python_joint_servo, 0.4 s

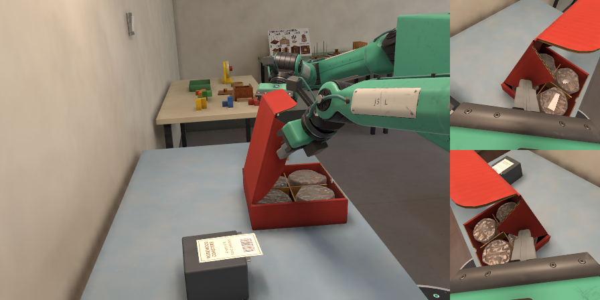R joints 56 58 -55 132 74 -56 8, 503 -121 193, 38 66 -65, 87 -50 0, 0. L joints 100 62 -107 132 73 -33 20, 503 124 190, 40 -65 -65, -86 -52 0, 0. Torso joints 571. Base. Camera 645 960 492, -2 -95 -32, -100 4 -6
right.servo_j([0.976, 1.014, -0.956, 2.302, 1.291, -0.974, 0.141])
right.gripper.move(0.000)
left.servo_j([1.754, 1.088, -1.861, 2.312, 1.278, -0.575, 0.347])
left.gripper.move(0.000)
torso.move(0.571)
base.move(0.000, 0.000, 0.000)

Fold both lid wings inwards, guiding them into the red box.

right.servo_j([0.894, 1.062, -0.983, 2.350, 1.307, -0.900, 0.031])
right.gripper.move(0.003)
left.servo_j([1.705, 1.115, -1.915, 2.359, 1.251, -0.516, 0.257])
left.gripper.move(0.005)
torso.move(0.573)
